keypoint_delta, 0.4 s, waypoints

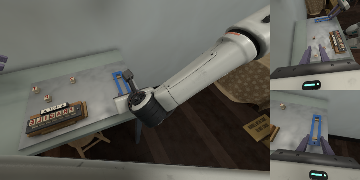R -38 406 279, -27 71 65, 93 0 38, 51. L -468 248 302, 62 74 26, 38 0 -93, 34. Base. Camera 442, 0 80 59, 100 0 0

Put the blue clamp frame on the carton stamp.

R503428502489500483462500493 L500500500 B500500500
